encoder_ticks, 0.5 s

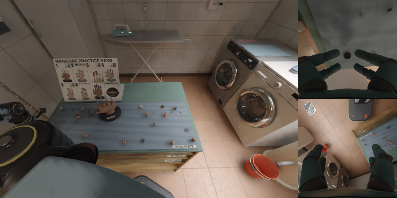R joints 0 133 35 113 -37 96 131, 333 -240 456, 0 0 -100, 0 100 0, 112, tips 19 -66 131, 19 66 131, -19 66 131, -19 -66 131. L joints 88 133 -118 90 -88 60 -114, 72 657 46, 0 0 -100, 35 -94 0, 28, tips 19 22 110, 19 -22 109, -19 -22 109, -19 22 109. Torso joints 754. Base. Head 29 49. Camera 119 39 631, 58 31 -75, 48 -88 0
2046,3566,2444,3339,1628,3140,3535,112,19,-66,131,19,66,131,-19,66,131,-19,-66,131,3044,3565,708,3076,1044,2735,756,28,19,22,110,19,-22,109,-19,-22,109,-19,22,109,754,0,0,2048,2373,2604

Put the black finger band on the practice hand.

2046,3567,2444,3338,1629,3140,3535,112,19,-66,131,19,66,131,-19,66,131,-19,-66,131,3066,3549,658,3055,1042,2696,759,28,19,22,110,19,-22,109,-19,-22,109,-19,22,109,754,0,0,2048,2373,2604
